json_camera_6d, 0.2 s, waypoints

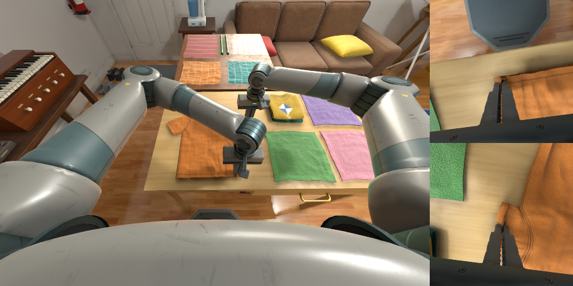R 165 -102 732, 1 54 84, -100 1 1, 4. L 91 116 594, 0 54 84, -100 0 0, 4. Base. Head 0 57. Camera 1338, 0 -54 -84
{"right": {"position": [0.165, -0.102, 0.732], "rotation": [0.000, 0.844, -0.537, -1.000, 0.006, 0.010], "gripper": 0.004}, "left": {"position": [0.091, 0.116, 0.594], "rotation": [-0.004, 0.844, -0.537, -1.000, -0.002, 0.004], "gripper": 0.004}, "base": [0.000, 0.000, 0.000], "head": [0.001, 1.001]}

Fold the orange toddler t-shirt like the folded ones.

{"right": {"position": [0.160, -0.107, 0.724], "rotation": [-0.002, 0.843, -0.538, -1.000, 0.000, 0.003], "gripper": 0.006}, "left": {"position": [0.089, 0.114, 0.592], "rotation": [-0.004, 0.843, -0.538, -0.999, 0.017, 0.034], "gripper": 0.000}, "base": [0.000, 0.000, 0.000], "head": [0.001, 0.998]}
